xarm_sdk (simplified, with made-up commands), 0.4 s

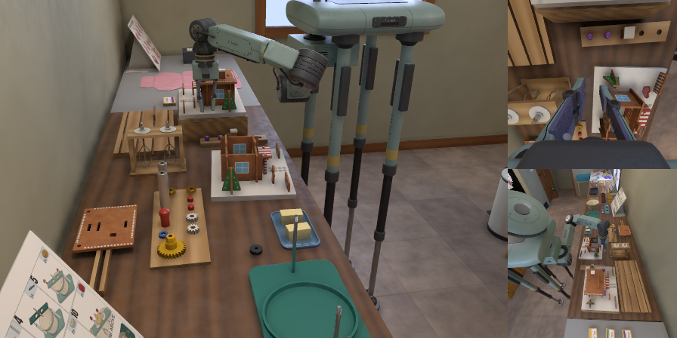R 561 99 186, -1 2 -100, -99 13 1, 24. Base. Camera 745 1558 678, -21 -87 -45, -97 23 1
arm.set_servo_cartesian([560.7, 99.3, 185.8, 179.5, 0.9, -97.2])
arm.set_gripper_position(170)
base.move(0.0, 0.0, 0.0)

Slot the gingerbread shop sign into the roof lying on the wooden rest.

arm.set_servo_cartesian([611.8, 9.1, 185.3, 180.0, 0.6, -96.4])
base.move(0.0, -0.2, 0.0)
